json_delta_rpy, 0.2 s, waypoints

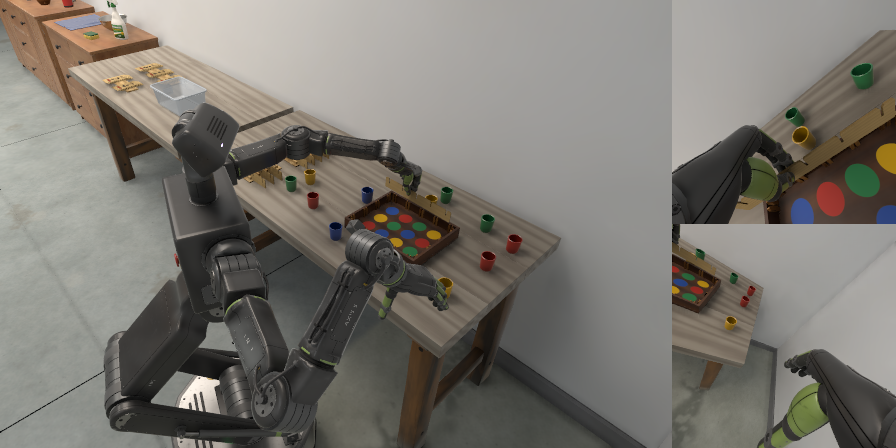R 349 -431 292, 0 0 -100, 100 0 0, 96, tips 15 -12 123, 21 106 124, 4 106 125, -13 107 122, -28 104 102. L 710 170 107, 5 5 -100, -93 -35 -6, 0, tips 15 -39 124, 25 -52 126, 7 -52 126, -10 -43 56, -22 -42 51. Base. Camera -30 -977 1012, 29 73 -62, 93 -38 0

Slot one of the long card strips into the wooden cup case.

{"right": {"position": {"x": 0.2, "y": -0.3, "z": -0.2}, "rotation": {"roll": -0.1, "pitch": -0.1, "yaw": 0.0}}, "left": {"position": {"x": 6.5, "y": -15.0, "z": -13.1}, "rotation": {"roll": 1.2, "pitch": -0.9, "yaw": -0.1}, "grip": 0.01, "thumb": {"thumb_x": 1.8, "thumb_y": -16.6, "thumb_z": -6.7}, "index": {"index_x": -2.4, "index_y": 8.0, "index_z": -3.1}, "middle": {"middle_x": -1.7, "middle_y": 9.2, "middle_z": -4.6}, "ring": {"ring_x": 0.6, "ring_y": 1.2, "ring_z": 0.1}, "little": {"little_x": 0.4, "little_y": 0.0, "little_z": -0.1}}, "base": {"forward": 0.0, "left": 0.3, "turn_left": 0.0}}
